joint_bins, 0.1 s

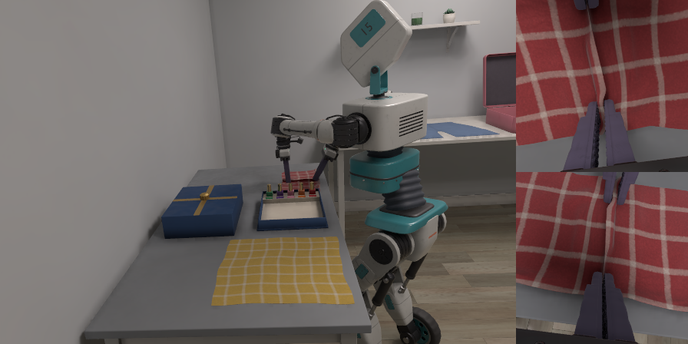R joints 93 39 -114 116 -118 47 44, 464 -66 18, 33 34 -88, 71 -70 0, 2. L joints 90 4 -108 52 -76 76 -88, 562 30 14, -4 -5 -100, -71 70 0, 8. Torso joints 315. Base. Camera -792 1341 648, 74 -61 -29, -65 -75 -8

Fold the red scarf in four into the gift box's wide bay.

128 128 128 128 129 128 128 0 128 128 128 128 128 128 128 14 128 128 128 128
